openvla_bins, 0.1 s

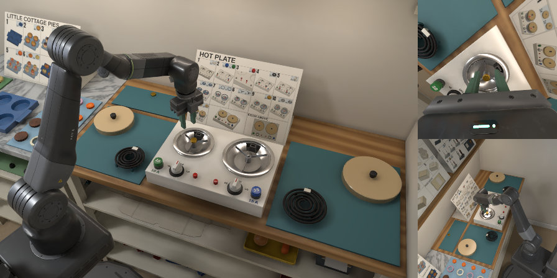R -75 -60 1303, 1 71 71, 78 -45 44, 33. Base. Camera 1019, -1 -71 -71

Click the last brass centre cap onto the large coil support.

119 117 141 128 128 128 83 128 128 128
